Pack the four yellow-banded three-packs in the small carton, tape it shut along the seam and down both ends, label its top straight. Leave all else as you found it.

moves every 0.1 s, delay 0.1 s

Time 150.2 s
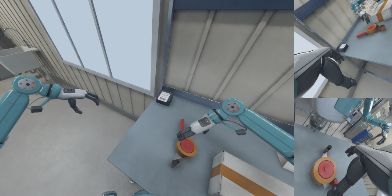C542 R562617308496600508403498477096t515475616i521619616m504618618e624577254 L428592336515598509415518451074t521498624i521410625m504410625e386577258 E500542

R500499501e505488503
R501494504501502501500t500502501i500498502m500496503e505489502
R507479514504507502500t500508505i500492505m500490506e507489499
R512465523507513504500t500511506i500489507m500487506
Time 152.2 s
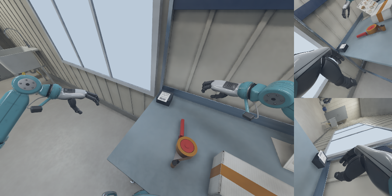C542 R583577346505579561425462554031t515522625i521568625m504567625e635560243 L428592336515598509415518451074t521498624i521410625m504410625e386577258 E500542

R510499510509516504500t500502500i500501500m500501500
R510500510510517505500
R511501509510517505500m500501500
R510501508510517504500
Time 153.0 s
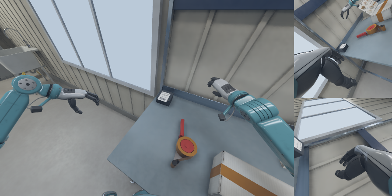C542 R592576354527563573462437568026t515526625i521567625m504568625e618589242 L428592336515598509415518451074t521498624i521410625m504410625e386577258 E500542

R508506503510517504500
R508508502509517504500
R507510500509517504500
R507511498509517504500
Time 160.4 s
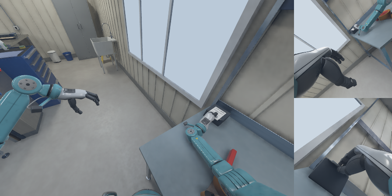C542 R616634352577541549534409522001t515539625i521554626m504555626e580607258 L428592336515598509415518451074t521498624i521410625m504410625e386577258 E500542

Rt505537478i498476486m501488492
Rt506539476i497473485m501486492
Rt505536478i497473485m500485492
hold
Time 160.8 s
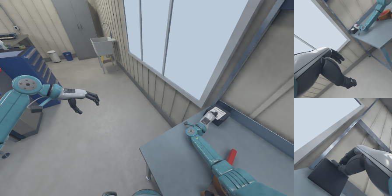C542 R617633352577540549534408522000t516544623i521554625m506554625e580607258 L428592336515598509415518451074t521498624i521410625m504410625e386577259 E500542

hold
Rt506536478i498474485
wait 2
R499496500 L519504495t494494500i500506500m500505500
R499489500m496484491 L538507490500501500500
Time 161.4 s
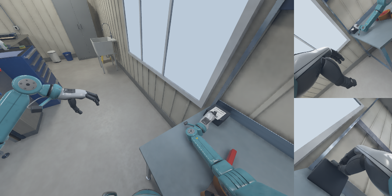C542 R617633353577540549534408521000t515543623i521553625m509554625e580606258 L428592336515598509415518451074t521498624i521410625m504410625e386577259 E500542

R499484499 L548509487500502499500t496494500i500506500m500505500
R498479499 L547508486t499495500i500506500m500505500
R499469500 L546508486500501499500t500495500i500506500m500505500
R500459500t508535478m499486492 L546508487500502499500t500496500i500505500m500505500
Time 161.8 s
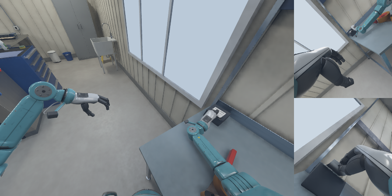C542 R616627352577541549534409522000t514544623i521553625m506553625e583607255 L446596331516598509414518452060t516491624i521417625m504416625e390582259 E500542

R501454500 L547509487t500496500i500505500m500505500
R500453499 L547508487501502499500t500496500i500505500m500505500
R498451499500497500500m496484490 L547508487t500496500i500505500m500505500
R496449497500495499500 L546509487500501499500t500496500i500505500m500505500
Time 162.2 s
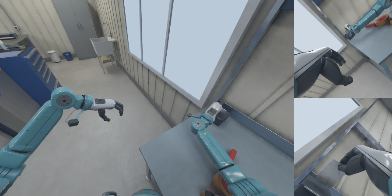C542 R616609352577541549535409522000t516544623i521552625m509554625e586607251 L465599325516598509413519454049t516486624i521424625m504422625e397588261 E500542

R493448495500492499500e516497492 L547509487500501499500t500496500i500504500m500505500
R490447494499490500500t509534479m500486492e518495493 L547508487500502499500t500496500i500504500m500505500
R489446493499488499500e519494495 L546508487501502499500t500496500i500504500m500505500e532516507
R488446492499487499500e519492497 L543507488t500496500i500504500m500505500
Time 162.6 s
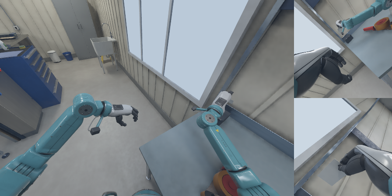C542 R613587351571542556532409527000t515544623i521553625m505554624e592606248 L485603320518598509412520456038t516482624i521429625m504428625e407594265 E500542

R488446492499487499500m497484491e520489502 L528505492500501499500t500495500i500504500m500505500
R488446492499487500500m497483490e521486507 Lt499495500i500504500m500505500
R487447492499486500500e523483510 Lt499495500i500504500m500505500
R486446492499485499500m500485492e525480512 L499500500t500495500i500504500m500505500
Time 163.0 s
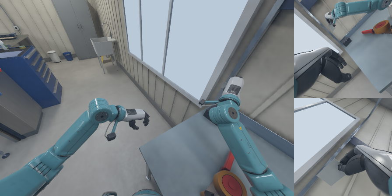C542 R608564348560543568526410534000t515544623i521553625m505553625e600602249 L497605316519598509412521457027t515477624i521434625m504435625e416598267 E500542

R485448490499483499500t509534479m502488493e527476512 Lt500495500i500504500m500505500
R483451489499482500500e528472511 Lt500495500i500504500m500505500
R481457489498481500500 Lt500495500i500504500m500506500
R480463489498481500500t507534479m497484490 Lt500495500i500505500m500506500
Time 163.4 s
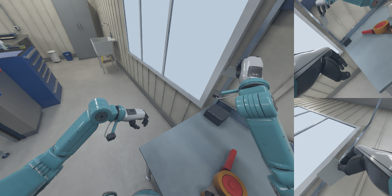C542 R601542344543543579516410540000t517544623i521553625m508553625e611592254 L497605316519598509412521457016t515471625i521439625m504441626e416598267 E500542

R479471488498480500500 Lt500495500i500505500m500506500
R479477488498480500500 Lt500495500i500505500m500505500
R480483488498480500500 Lt500495500i500505500
R480487489498480499500m499485491 Lt500495500i500505500
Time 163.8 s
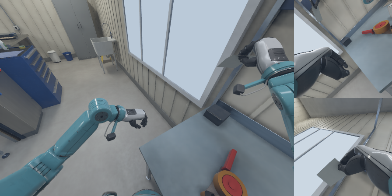C542 R591529340520546587503411546000t516544623i521553625m506553624e621581254 L497605316519598509412521457004t515465625i521445625m504448626e416598267 E500542

R479491489498480499500 Lt500495500
R479493489498480500500 Lt500497500i500501500
R479496489498480500500m501487492 Lt501489496i499508497m500504498
R480498489498480500500 Lt502478490i498515493m501507496
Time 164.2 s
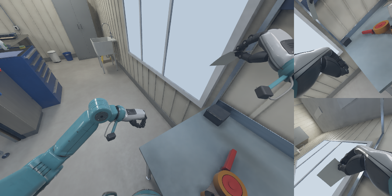C542 R581525335495548588489413547000t516544623i521553625m504553624e627575249 L497605316519598509412521457000t515460625i521449626m504450626e416598267 E500542

R480500490498481500500i498473484m502489493 Lt503474488i498518491m501508495
R479502490498481500500m504491495 Lt503480491i499515493m500506497
R478504490498480500500 Lt502489495i501509496m499502499
R479506490498480500500m501488493 Lt501497498i502504499m499499500
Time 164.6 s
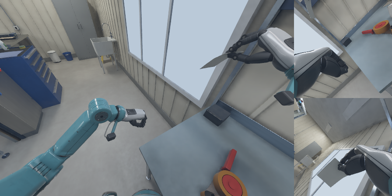C542 R572525330471551581475414545000t516545623i521553625m503553624e631570244 L497605316519598509412521457000t514457623i519449625m505452624e416598267 E500542

R479508490498480500500t506533480m500486492 Lt501501499i503502499m500498500
R479512491498480500500m501487493 Li500501500
R479517491498480500500m503489495
R480522492498481500500m501488493
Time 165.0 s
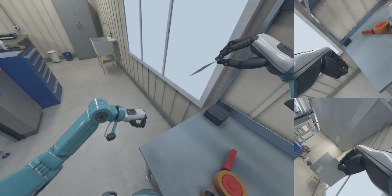C542 R562528325450553569463415538000t516544623i521553625m504553624e634565240 L497605316519598509412521457000t514459623i522449625m504450624e416598267 E500542

R480528492498481500500 Li500502499m500500501
R480533491498480499500 Lm500501500
R480539491498480499500m504491495 Lt501498500
R480543491498480499500
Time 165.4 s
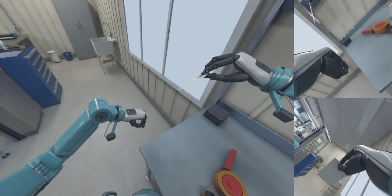C542 R553540321433555551453417529000t516544623i521553625m501552624e629574243 L497605316519598509412521457000t514459623i522449625m504450625e416598267 E500542

R480548492498481499500m503489494
R481550493498481499500m501487492
R483552494498482499500 Li499502499
R484552494499483499500
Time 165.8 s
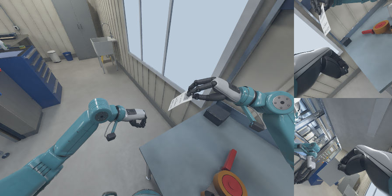C542 R544559317423556529446417517000t517545623i521553625m504553624e618589246 L497605316519598509412521457000t514459623i522449625m504451625e416598267 E500542

R484553494498484499500
R485549495498485499500 Lt501498500
R490531497499491499500
hold
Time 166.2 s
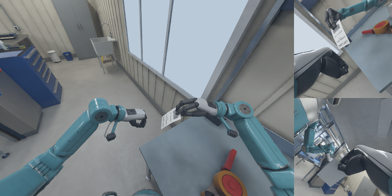C542 R537581314418557508443418506000t516544623i521553625m503553624e608597248 L497605316519598509412521457000t514459623i521449625m504451625e416598267 E500542

R500501499
Rt505533480m502488493
Lt501498499
Rt505532481m500487493 B499500498
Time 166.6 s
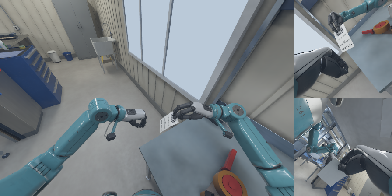C542 R536584313418557506443418504000t517544623i521553625m505553624e607598248 L497605316519598509412521457000t514459624i521449625m504451625e416598267 E500542

Rm497484491 B497498491
R500500500 B495496482
B492494473
Rm501488493 B489492465
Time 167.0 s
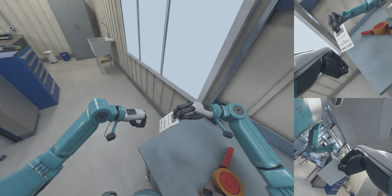C542 R536584313419558506442418504000t516544623i521553625m504552624e608598248 L497605316519598509412521457000t514459623i521449625m504451625e416598267 E500542

Ri498472484m502489494 B486491456
Li500503499 B484489448
B482488442
B480487436
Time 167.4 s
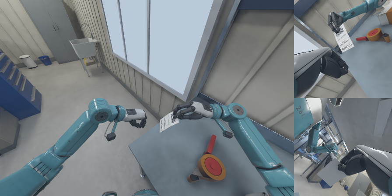C542 R536584313419558506443418504000t516544623i521553625m503552624e608598248 L497605316519598509412521457000t514459623i521449625m504451625e416598267 E500542

B478486431
Lt501497500 B477485427
B476485423
B475484421
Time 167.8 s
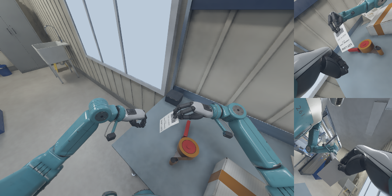C542 R536584313419558506443418504000t516544623i521553625m504552624e607598248 L497605316519598509412521457000t514459623i522449625m504451625e416598267 E500542

B475484421
Ri498472483m501488493 Lt501498499 B475484421
B476484422
B476485424
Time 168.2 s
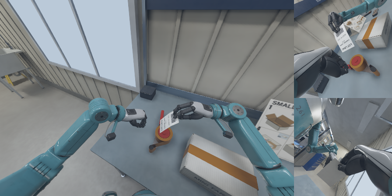C542 R536584313418558507443418504000t516544623i521553625m503552624e607598248 L497605316519598509412521457000t514458624i522449625m504450625e416598267 E500542

B477486427
Rm503490494 B479486432
B481487438
B482488444
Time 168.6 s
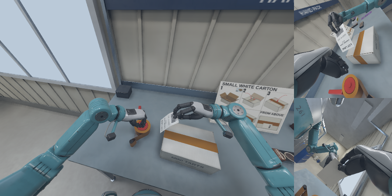C542 R536584313418558507443418504000t516544623i521553625m502552624e607598248 L497605316519598509412521457000t514459624i522449625m504451625e416598267 E500542

B484490450
R499500499500499500500t505532481m503488493 B487491458
R499500500e503498501 B490493466
B493495475
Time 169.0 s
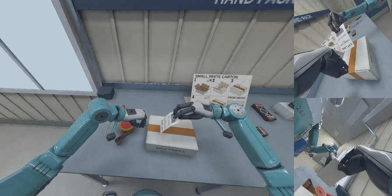C542 R536584313418557506443418504000t516544623i521553625m504553624e607598248 L497605316519598509412521457000t515459624i522449625m504450625e416598267 E500542

Rm497485490 B496497484
hold
hold
Rm500487492
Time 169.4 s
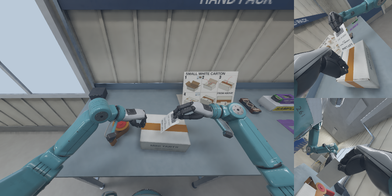C542 R536584313418557506443418504000t516544623i521553625m505552624e608597248 L497605316519598509412521457000t515459624i522449625m504450625e416598267 E500542

hold
Rm502488494
Rm504491495
Rm502489494
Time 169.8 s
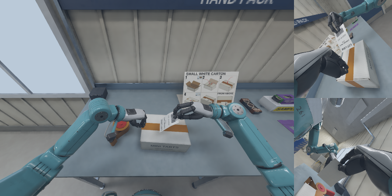C542 R536584313418557506443418504000t515544623i521553625m503552624e608597248 L497605316519598509412521457000t515459624i522449625m504451625e416598267 E500542

Rt505532482m499486491
hold
Rm502488494
hold
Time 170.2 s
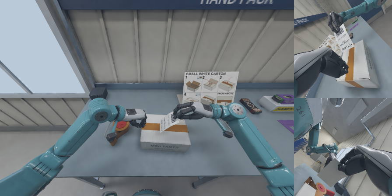C542 R536584313418558506443418504000t515544623i521553625m502552624e608597248 L497605316519598509412521457000t515459624i522449625m504450625e416598267 E500542

R500507501 L500500501
R500520502 L500500503
R500531503 L501500503
R501535503m501488493 L501500502
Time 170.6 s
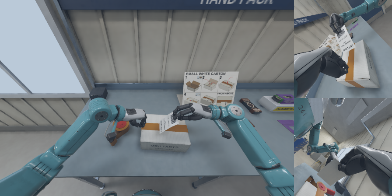C542 R536587314418557506443418504000t516544623i521552625m504552625e607598248 L497605317519598509412521457000t514459624i522449625m504451625e416598267 E500542

R501530502 L500500501
R500516501
Rm504490494
hold
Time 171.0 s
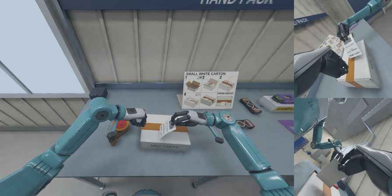C542 R537599315418557506443418504000t515544623i521553625m501552624e604601246 L497605317519598509412521458000t514459624i522449625m504450625e416598267 E500542

Ri498472483m503488493
R500501500m500486492
R501512501500498500500t504532482m498485491
R502524501500496500500 L501501500
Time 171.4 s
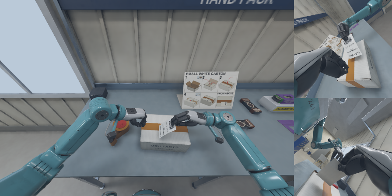C542 R537599315418558506443418504000t516544623i521552625m507552624e604601246 L497605317519598509412521457000t515459624i522449625m504451625e416598267 E500542

R503530501m501488493 L512507499
R504532500 L525513498
R505528499 L532516498
R504523499m504490494 L533517498
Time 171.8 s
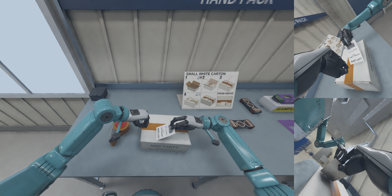C542 R538610315418557503443418502000t515544623i521552625m501552624e601602247 L502607317519598509412521457000t514459624i522449625m504451625e420599267 E500542

R504519500 L532517498
R503517500i498472482m503489493 L531518498
R502510500m500486491 L523520498
R501504500 L513523498
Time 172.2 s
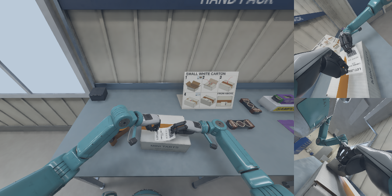C542 R539619315418557503443418502000t516544623i521552625m507552624e599603247 L516615316519598509412521457000t514459624i522449625m504450625e430602268 E500542

L504521499
Ri497472483m501487492 L501515500
R500500501m502488493 L500508500
L500505500t501493498i499506498m501502499
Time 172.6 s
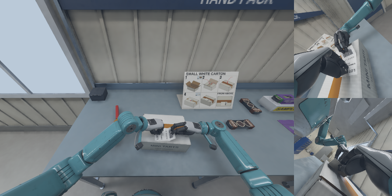C542 R540620315418557503443418502000t515543623i521552625m503552624e598603247 L519622316519598509412521457000t515458623i522449625m504450625e432604265 E500542

L503497500t503478490i498516493m501507496
Ri497473483m497485490 L508489500t506465480i497525486m501512493e505496509
L519486499t506465479i498525486m501512493e510492515
L526491498t505474485i500520489m500509495e517494514
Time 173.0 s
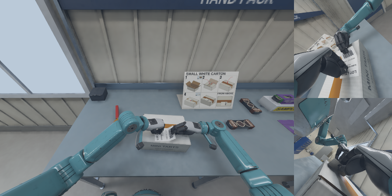C542 R540620315418558503442418502000t516543623i522552625m508552624e598603247 L521621316519598509412521457000t513455622i520450625m505451624e433603266 E500542

Rt506532482m500487492 L522501499500499500500t503482490i499515493m499506497e516498506
L513509499t503491494i500509496m500503498
Ri497472483m501488493 L505512500t502498498i502504499m501500500
Rm503490495 L501513500t501504501i503499501m501498502
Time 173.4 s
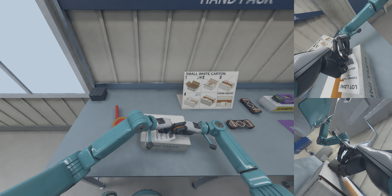C542 R539620315418558503443418502000t515543623i521552625m502552624e598603247 L529620315519598509412521457000t512455621i519450625m503452624e439602270 E500542

L500508500t500504501
L499505499t500503500m500499501
Ri497473483m502488493 Lt501489495i499509496m500503498
Lt504474487i497520490m501508495
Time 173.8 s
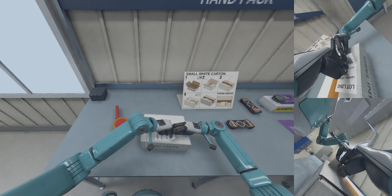C542 R539620315418558503442418502000t516543623i521552625m503552624e598603247 L530623315519598509412521457000t514458622i523448626m503451625e439603269 E500542

Lt506465480i496525485m501512493
Rt503519492i498484492m503493497
R501497501t500502500i500498500m501500500 L499506500i498524486m501512493
R500496501t500499500i499501500m500502500 L500507498t506469481
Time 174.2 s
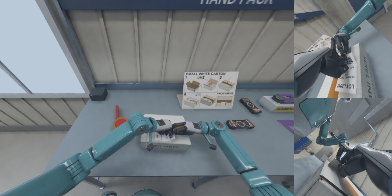C542 R540620314418558503442418502000t516543623i522552625m502551624e598603247 L529623316519598509413522456000t514453620i521452624m507451625e439603269 E500542

R499495500t499500499i499502500m499503500
R499496501t500500499i500503500m499504500 Lt507469481m500513493
R500496501t500501499i500504500m499505501 Lt506474485i499519489m501511494
R503496501t500497499i499507500m499512502e505497501 Lt504481490i499514493m500508497
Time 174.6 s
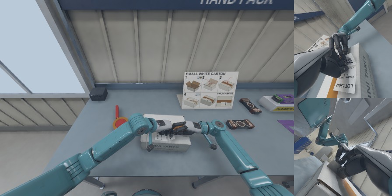C542 R539619315418558503442418502000t516537625i522553625m502551623e599603247 L530623315520598509413522457000t513452620i521454624m504451624e439603268 E500542

R507496501t500496499m500514503 Lt503488493i501509496m500505498
R511496501t500497499i500505501m501511502 L499506501t503496497i502504499m500502500
R515496500t500501498m502507501 Lt501504500i501498501m500499501
R519496500m502501500 Lt499508502i499494503m500498502
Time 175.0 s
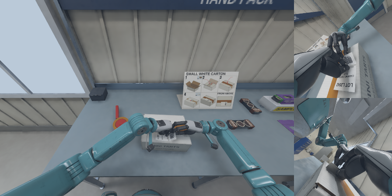C542 R541618315418557503443418502019t515528625i521560625m502564625e600603247 L530623315520598510412522457000t514451620i525456623m503450624e439603268 E500542

R521496500t500505499m501497500 Lm500498502
R523494500t500506499m500496500
R525490499t500507499m500497500
R528485499t500507499
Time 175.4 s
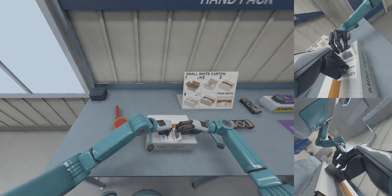C542 R548616314418557503443418502020t515528625i522562626m504564626e603601247 L530623315520598510412522457000t513455620i523451625m503450625e439603268 E500542

R529479499t500503500
R529472500t500500501 L499502500
R527465500t500498501e520484500 L502491500
R523461499e520483500 L511485500
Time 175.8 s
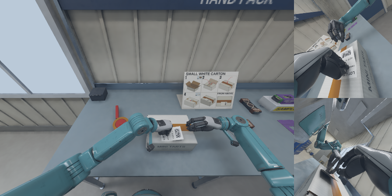C542 R560607314418558503442418502014t515533624i522562626m504562626e610597246 L530623315519598510412522457000t513455620i523451625m503450625e439603269 E500542

R518462499 L524486499
R511471499 L528495498
R505485500 L520505498
L509512499t501496498i500502499m501503498
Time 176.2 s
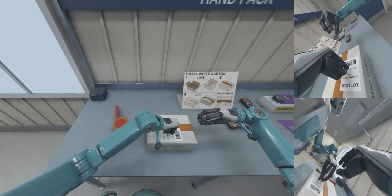C542 R568592314418558503442418502015t515532625i522562626m504562626e616591246 L538619315519598509412521457000t512458621i523451625m503449626e446601271 E500542

L503514499t503481491i499512495m501508496
L500510500t504474486i498516492m501511494
R500500500 L499505500t503483492i498507497m501507496
Lt501495497i499500500m502504498
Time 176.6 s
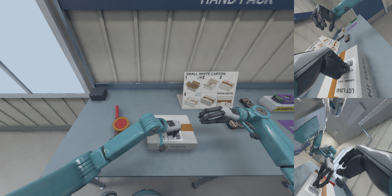C542 R568591314418558503442418502015t515532625i522562626m504562626e617590246 L540623314519598509412521457000t513451618i523458623m502451625e448602270 E500542

L499503501t500503501i503496501m502501500
Lt499509503i500492503m502500501
Lt498508502
Li501495502
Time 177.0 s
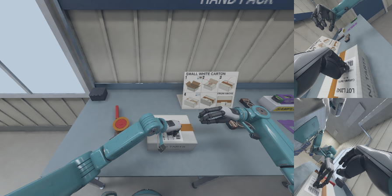C542 R568591314418558503442418502015t515532625i522562626m504562626e617590246 L540623315519598509412521457000t514452618i524454624m503450625e448602270 E500542

hold
L500497499t497507502i502496501
L501491499
L515492501500497500500
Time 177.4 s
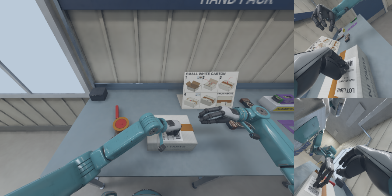C542 R568591314418558503443418502015t515532625i522562626m504562626e616590246 L540622314519598509412521457000t514454619i525450625m504451625e448602270 E500542

L528499502500494500500m500499500e523492507
L525506501500495500500i499500500e515492509
L510509501t497512502i499499501m500499500e502495507
L501508500t498509501i498499500e497499502
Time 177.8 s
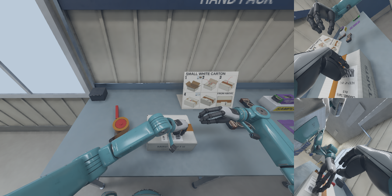C542 R568591314418557503443418502015t515532625i522562626m504562626e616590246 L549623315518598510415520452000t512458620i525448626m504450625e454599273 E500542

Lt498507501i498500500
Lt500505501
Lt501504502i500499500
Li500499500
